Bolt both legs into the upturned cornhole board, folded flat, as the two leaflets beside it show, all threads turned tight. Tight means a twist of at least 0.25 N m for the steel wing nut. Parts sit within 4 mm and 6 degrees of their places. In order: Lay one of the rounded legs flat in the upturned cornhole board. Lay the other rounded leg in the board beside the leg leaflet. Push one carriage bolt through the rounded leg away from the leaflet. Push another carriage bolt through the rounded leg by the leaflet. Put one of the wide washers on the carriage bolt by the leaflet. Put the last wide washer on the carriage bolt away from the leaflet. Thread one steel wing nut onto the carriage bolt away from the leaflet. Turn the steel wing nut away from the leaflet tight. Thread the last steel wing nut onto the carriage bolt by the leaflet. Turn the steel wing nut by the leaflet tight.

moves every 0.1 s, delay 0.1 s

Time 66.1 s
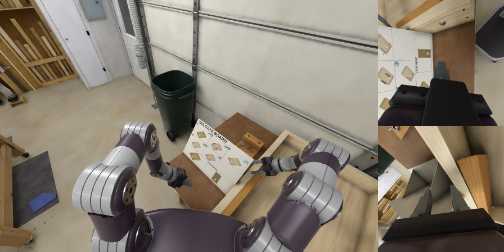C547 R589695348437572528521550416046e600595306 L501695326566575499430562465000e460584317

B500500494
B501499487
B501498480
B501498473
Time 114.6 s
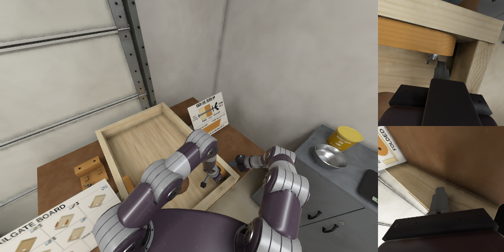C547 R561719366428564527541570442000e585623319 L540713343530595512560491420000e504593320

L478503525
L489515511
L505508490
L517497474
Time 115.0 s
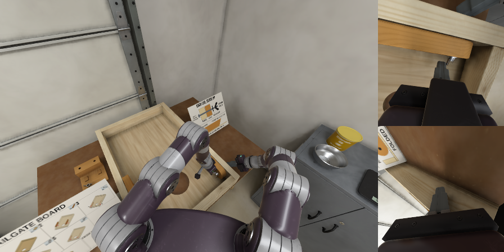C547 R562719366428564527542570442000e585623318 L534715351530595511560490421000e502596323

L519499471501500500500
L515510474
L507520486
L499524497
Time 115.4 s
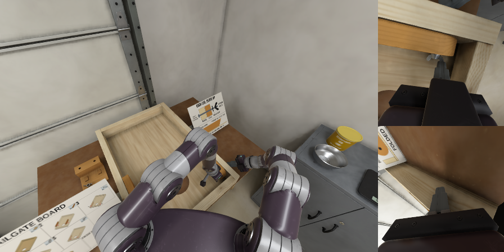C547 R562719366428564527541570442000e585623319 L542717342529595512560492421000e508599318

L496497501
L495467503
L485466517
L475484529
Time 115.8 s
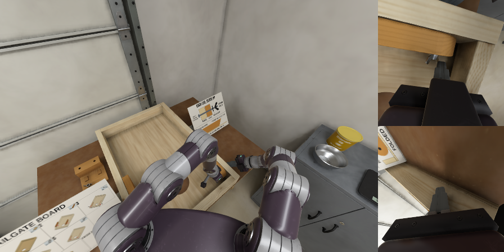C547 R561719366428564527542570442000e585623319 L541713344530595512560491420000e505593320

L478503525
L489515511
L505508491
L517498475
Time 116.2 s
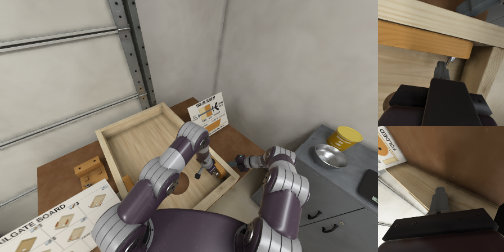C547 R562719366428564527542570442000e585623318 L534715351530595511560491421000e502596323

L518501472
L513510477
L506507484
L501503488
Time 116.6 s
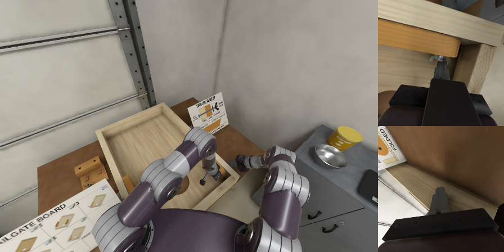C547 R562719366428564527542570442000e586623318 L541716343529595513561492421000e508597318

L493503488
L487503487
L489501491498499497500
L495500497496498493511
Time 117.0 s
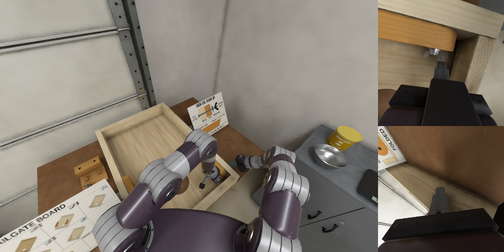C547 R561719366428564527541570442000e585623319 L538717340530594512560491421000e505597319

L497501500493496487500
L499501501490494481521
L499501501486493475500
L499501503484492470512
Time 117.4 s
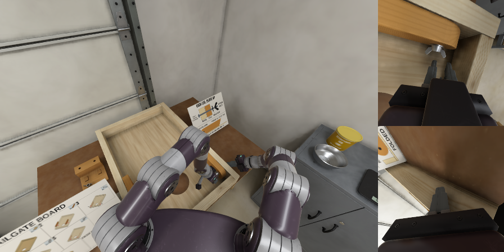C547 R561719366428564527542570442000e585623319 L538718340550586504561468428024e497602328

L498501503483491469500
L498500504484490469510
L498499503486491472500
L498499502489493477500
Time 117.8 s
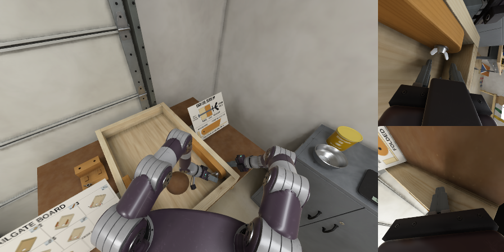C547 R562719366428564527542570442000e585623318 L538719342583556495546427449045e483621336

L498500502492495483500
L498500501495497489500
hold
hold
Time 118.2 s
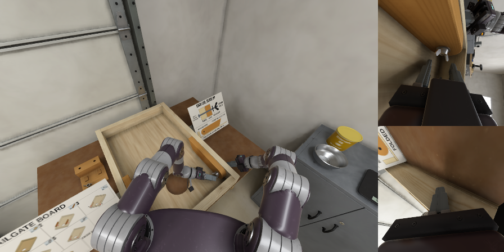C547 R562719366428564527542570442000e585623319 L537719343593537494531414460045e479630336

hold
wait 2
L501499502
L504498504501500500500
L507498506503500501500
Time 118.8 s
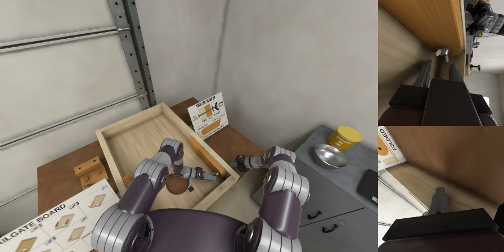C547 R562719366428564527542570442000e585623319 L538719344593536495531414460045e479630336

L508499508504500502500
L507499507503501501500
L504499505502501501500
L502499502
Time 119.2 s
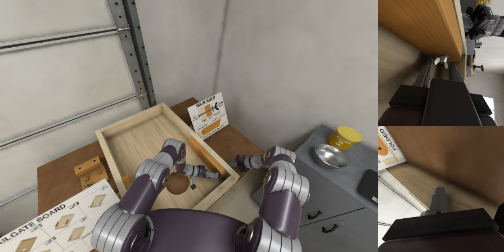C547 R562719366428564527542570442000e585623319 L541719347592538496532416456045e481630336

L500498500
hold
L499499499500500500464
L499499499
